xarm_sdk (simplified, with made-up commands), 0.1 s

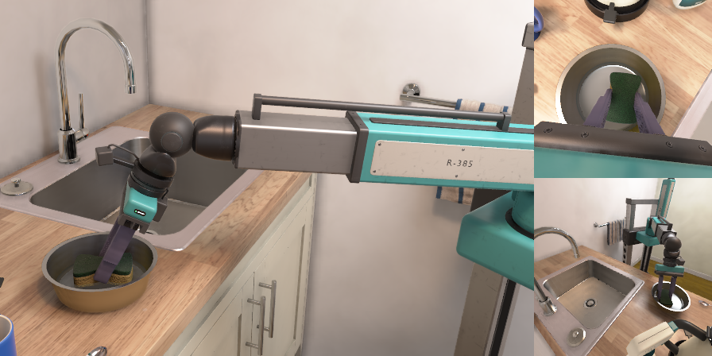R 709 -466 200, 38 -24 -89, -55 -83 0, 45. Camera 1121 375 787, -62 -67 -41, -74 67 5
arm.set_servo_cartesian([708.5, -466.0, 200.2, -179.8, -26.6, -33.6])
arm.set_gripper_position(298)

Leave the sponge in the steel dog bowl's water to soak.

arm.set_servo_cartesian([718.7, -451.2, 199.1, -179.9, -26.6, -33.6])
arm.set_gripper_position(290)
